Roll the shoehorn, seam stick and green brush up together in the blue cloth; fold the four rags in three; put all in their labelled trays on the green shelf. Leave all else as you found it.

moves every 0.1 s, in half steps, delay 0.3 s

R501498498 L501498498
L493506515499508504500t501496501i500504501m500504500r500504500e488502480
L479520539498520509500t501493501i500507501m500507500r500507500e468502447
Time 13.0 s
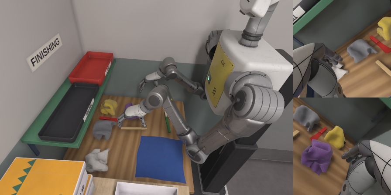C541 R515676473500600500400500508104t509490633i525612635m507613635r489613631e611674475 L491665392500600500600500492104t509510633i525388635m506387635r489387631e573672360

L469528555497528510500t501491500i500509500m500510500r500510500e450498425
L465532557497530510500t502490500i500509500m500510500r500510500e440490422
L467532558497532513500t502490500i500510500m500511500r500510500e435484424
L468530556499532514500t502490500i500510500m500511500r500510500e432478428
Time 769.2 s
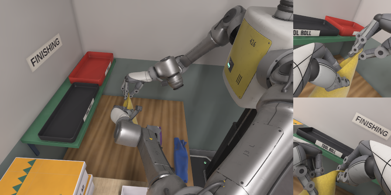C541 R485623396462591484408462506000t518546635i525555636m506550633r489551631e557628476 L488636387540557571587500451000t517458636i518444636m507453576r489457568e528577265

Rt502521492
Rt502521492
Rt502521492
Rt502521492
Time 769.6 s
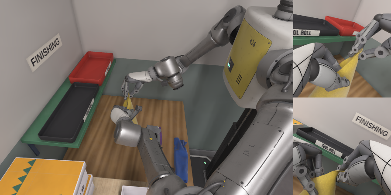C541 R485623396462591484408462506000t518546635i525555636m506550633r489551631e557628476 L488636387540557571587500451000t517458636i518443636m507453576r489457568e528577265

Rt502521492
Rt502521492
Rt502521492
Rt502521492
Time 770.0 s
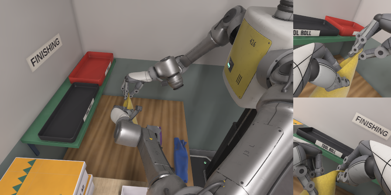C541 R485623396462591484408462506000t518546635i525555636m506550633r489551631e557628476 L488636387540557571587500451000t517458636i518444636m507453576r489457568e528577265

Rt502521492
Rt502521492
Rt502521492
Rt502521492
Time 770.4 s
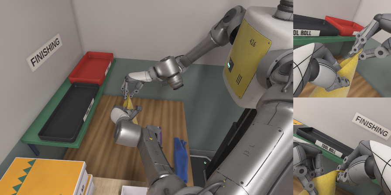C541 R485623396462591484408462506000t518546635i525555636m506550633r489551631e557628476 L488636387540557571587500451000t517458636i518444636m507453576r489457568e528577265

Rt502521492
Rt502521492
Rt502521492
Rt502521492
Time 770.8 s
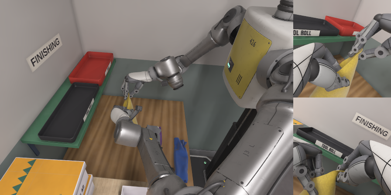C541 R485623396462591484408462506000t518546635i525555636m506550633r489551631e557628476 L488636387540557571587500451000t517458636i518444636m507453576r489457568e528577265

Rt502521492
Rt502521492 Lt501495498
Rt502521492 L504502498500498500500
Rt502521492 L504506495500496500500i501504499
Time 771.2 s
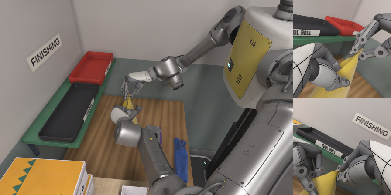C541 R485623396462591484408462506000t518546635i525555636m506550633r489551631e557628476 L488636387540557571587500451000t517458636i518444636m507453576r489457568e528577265

Rt502521492 L503508492500496500500
Rt502521492 L502506494500496500500m500500501r500500501
Rt502521492 L502506494500496500500
Rt502520492 L504508495500496500500
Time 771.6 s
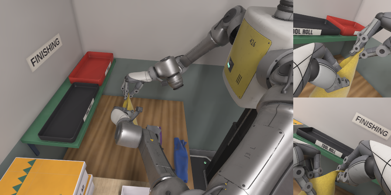C541 R485623396462591484408462506000t518546635i525555636m506550633r489551631e557628476 L488637386539557572588500452000t517458635i518444636m507453576r489457568e530579265

Rt502520492 L502508494500494500500
Rt502520492 L502508494
Rt502521492 L505508494500496500500
Rt502521492 L504506495499496502500m500500501
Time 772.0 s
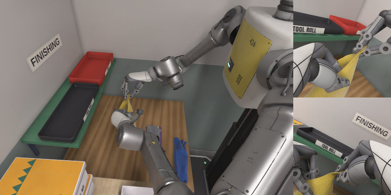C541 R485623396462591484408462506000t518546635i525556636m506550633r489551631e557628476 L488639385537557573589500455000t517458635i518443636m507453577r489457569e532582264

Rt502521492 L504508495499496502500
Rt502521492 L502508494500496500500
Rt502521492 L502508494500494500500
Rt502521492 L503510492
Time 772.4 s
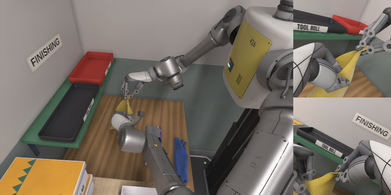C541 R485623396462591484408462506000t518546635i525556636m506550633r489551631e557628476 L488640383535558574591500458000t517458635i518443636m507453578r489457569e535585262

Rt502521492 L505510494500496500500
Rt502521492 L503510492500496500500
Rt502521492
Rt502521492
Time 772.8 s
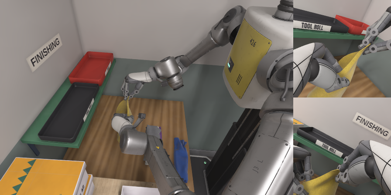C541 R485623396462591484408462506000t518545635i525555636m506550633r489551631e557628476 L488642382532557575592500460000t517457635i518442636m507453578r489457569e538589262

Rt502521492
Rt502521492
Rt502521492
Rt502521492
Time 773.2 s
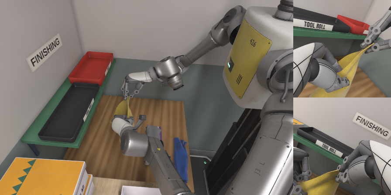C541 R485623396462591484408462506000t518545635i525556636m506550633r489551631e557628476 L488643381531557576592500462000t517457635i518442636m507453578r489457569e540590261

Rt502521492
Rt502521492
Rt502521492
Rt502521492
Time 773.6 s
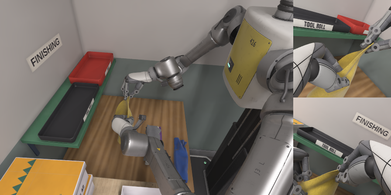C541 R485623396462591484408462506000t518545635i525555636m506550633r489551631e557628476 L488643381531557576592500462000t517457635i518442636m507453578r489457569e540590261

Rt502521492
Rt502521492
Rt502521492
Rt502521492
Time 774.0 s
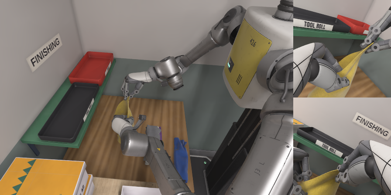C541 R485623396462591484408462506000t518545635i525555636m506550633r489551631e557628476 L488643381531557576592500462000t517457635i518442636m507453578r489457569e540590261

Rt502521492
Rt502521492
Rt502521492
Rt502521492
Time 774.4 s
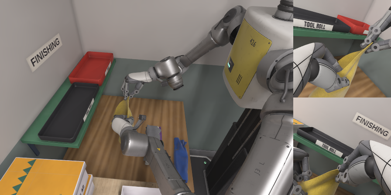C541 R485623396462591484408462506000t518545635i525556636m506550633r489551631e557628476 L488643381531557576592500462000t517457635i518442636m507453578r489457569e540590261

Rt502521492
Rt502521492
Rt502521492
Rt502521492
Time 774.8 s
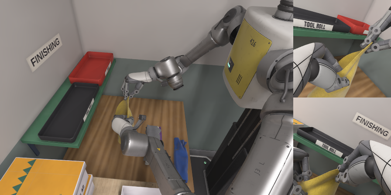C541 R485623396462591484408462506000t518545635i525556636m506550633r489551631e557628476 L488643381531557576592500462000t517457635i518442636m507453578r489457569e540590261

Rt502521492
Rt502521492
Rt502521492
Rt502521492
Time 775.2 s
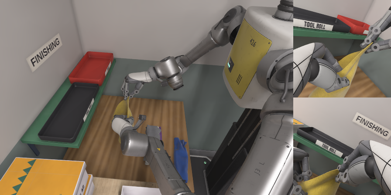C541 R485623396462591484408462506000t518545635i525556636m506550633r489551631e557628476 L488643381531557576592500462000t517457635i518442636m507453578r489457569e540590261

Rt502521492
Rt502521492
Rt502521492
Rt502521492
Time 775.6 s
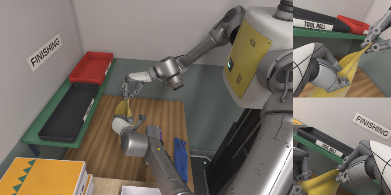C541 R485623396462591484408462506000t518545635i525556636m506550633r489551631e557628476 L488643381531557576592500462000t517457635i518442636m507453578r489457569e540590261

Rt502521492
Rt502521492
Rt502521492
Rt502521492
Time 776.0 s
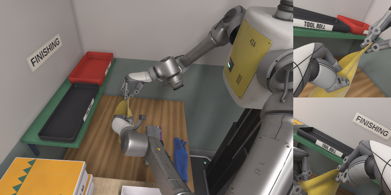C541 R485623396462591484408462506000t518545635i525556636m506550633r489551631e557628476 L488643381531557576592500462000t517457635i518442636m507453578r489457569e540590261

Rt502521492
Rt502521492 Lt501494499i501508498r500500501
Rt502521492 L503498502t501489497i501513496m500500499r500499500
Rt502521492 L502494507t502483494i503519493m500500497r500499497
Rt502521492 L501492508t502481492i504522491
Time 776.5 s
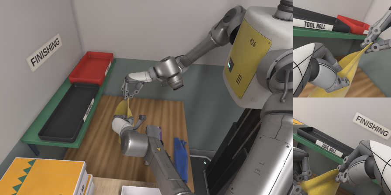C541 R485623396462591484408462506000t518545635i525556636m506550633r489551631e557628476 L488643381531557576592500462000t517457635i518442636m507453578r489457569e540590261

Rt502521492 L501492508t502481492i503522491m500500497r500500497
Rt502521492 L502490507t502481493m500500497r500500497
Rt502521492 L502490507t502481493m500500497
Rt502521492 Lt502481493m500500497r500499497
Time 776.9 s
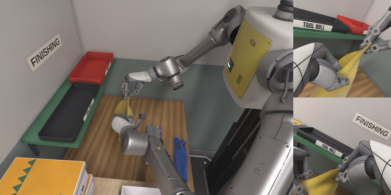C541 R485623396462591484408462506000t518545635i525556636m506550633r489551631e557628476 L488642382531557576592500462000t517456635i519442636m507453575r489456567e539590261

Rt502521492 L502496504t502481493m500500497r500499497
Rt502521492 Lt502481493m500500497
Rt502521492 Lt502481493m500499497r500499498
Rt502521492 Lt502481493
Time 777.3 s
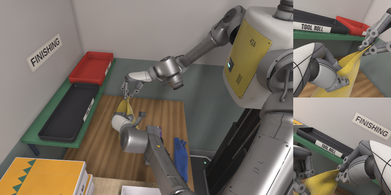C541 R485623396462591484408462506000t518545635i525556636m506550633r489551631e557628476 L487641383531557576592500462000t517456635i519443636m507453572r489455563e539590262

Rt502521492 Lt502481493
Rt502521492 Lt502481493
Rt502521492 Lt502481493
Rt502521492 Lt502481493
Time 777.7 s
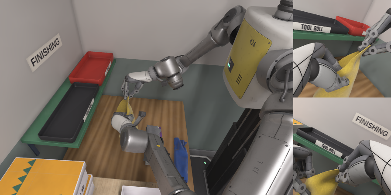C541 R485623396462591484408462506000t518545635i525556636m506550633r489551631e557628476 L487641383531557576592500462000t517456635i519443636m507452568r489454561e539590262

Rt502521492 Lt502481493
Rt502521492 Lt502481493
Rt502521492 Lt502481493
Rt502521492 Lt502481493
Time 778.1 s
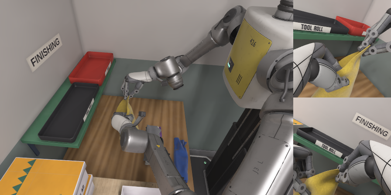C541 R485623396462591484408462506000t518545635i525556636m506550633r489551631e557628476 L487641383531557576592500462000t517456635i519443636m507452568r489454560e539590262

Rt502521492 Lt502481493
Rt502521492 Lt502481493
Rt502521492 Lt502481493
Rt502521492 Lt502481493
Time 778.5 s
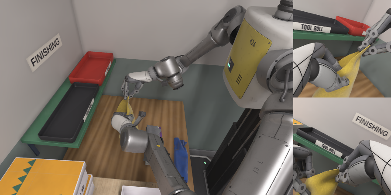C541 R485623396462591484408462506000t518545635i525556636m506550633r489551631e557628476 L487641383531557576592500462000t517456635i519443636m507452568r489454560e539590262

Rt502521492 Lt502481493
Rt502521492 Lt502481493
Rt502521492 Lt502481493
Rt502521492 Lt502481493
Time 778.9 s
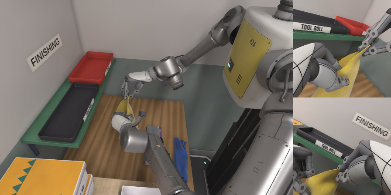C541 R485623396462591484408462506000t518545635i525556636m506550633r489551631e557628476 L487641383531557576592500462000t517456635i519443636m507452568r489454560e539590262

Rt502521492 Lt502481493
Rt502521492 Lt502481493
Rt502521492 Lt502481493
Rt502521492 Lt502481493
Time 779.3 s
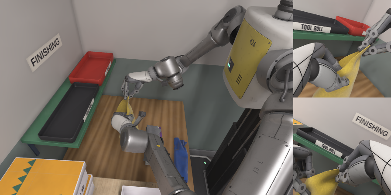C541 R485623396462591484408462506000t518545635i525556636m506550633r489551631e557628476 L487641383531557576592500462000t517456635i519443636m507452568r489454560e539590262

Rt502521492 Lt502481493
Rt502521492 Lt502481493
Rt502521492 Lt502481493
Rt502521492 Lt502481493
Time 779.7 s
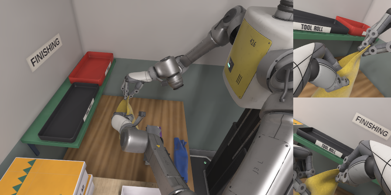C541 R485623396462591484408462506000t518545635i525556636m506550633r489551631e557628476 L487641383531557576592500462000t517456635i519443636m507452568r489454560e539590262

Rt502521492 Lt502481493
Rt502521492 Lt502481493
Rt502521492 Lt502481493
Rt502521492 Lt502483493i502519492r500500501
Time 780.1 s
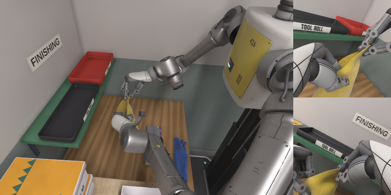C541 R485623396462591484408462506000t518545635i525556636m506550633r489551631e557628476 L487641383531557576592500462000t517456635i519443636m507452568r489454560e539590262

Rt502521492 L502498504t501491497i501510496m500501505r500501504
Rt502521492 Lt499503499i498498499m500501506r500502508
Rt502521492 Lt499508500i496493499m500502509r500501507
Rt502521492 L500498503t499508500i497492499m500501508r500501506
